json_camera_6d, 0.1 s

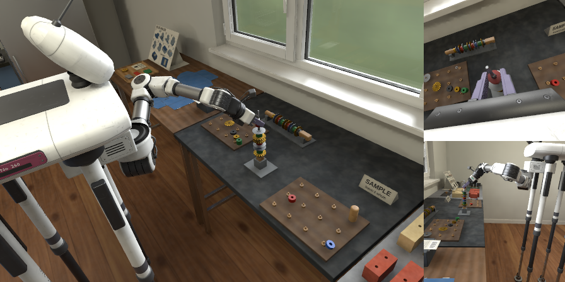R 187 -76 1195, 70 30 65, 48 47 -74, 26. Base. Camera 902, -13 -80 -58
{"arm": {"position": [0.187, -0.076, 1.195], "rotation": [0.526, -0.830, -0.183, 0.482, 0.469, -0.740], "gripper": 0.026}, "base": [0.000, 0.000, 0.000]}

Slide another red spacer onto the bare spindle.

{"arm": {"position": [0.189, -0.062, 1.205], "rotation": [0.527, -0.830, -0.183, 0.482, 0.469, -0.740], "gripper": 0.022}, "base": [0.000, 0.000, 0.000]}
